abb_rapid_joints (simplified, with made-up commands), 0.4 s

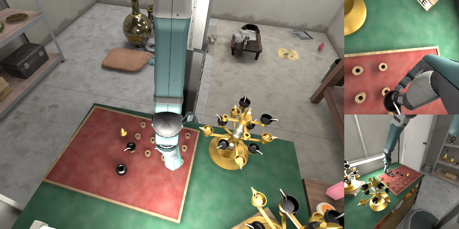R joints -17 96 56 28 -27, 533 144 88, -43 -42 -80, 57 56 -60, 0, tips 15 38 124, 16 54 125, 7 44 70. Torso joints 970. Base. Camera 844 251 700, -61 -19 -77, -33 94 3
MoveAbsJ [-17.1,96.3,56.0,27.6,-27.1], v10, fine, tool0;
g_MoveTo 0.0;
Set_thumb [14.9,37.6,123.5];
Set_index [16.3,54.3,125.3];
Set_middle [6.7,43.8,69.9];
Set_torso [970.0];
Set_base [0.0,0.0,0.0];

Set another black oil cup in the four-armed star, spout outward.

MoveAbsJ [-17.1,95.5,56.6,27.9,-27.1], v20, fine, tool0;
g_MoveTo 0.2;
Set_thumb [15.1,40.0,122.8];
Set_index [17.1,50.4,125.0];
Set_middle [6.6,43.8,69.8];
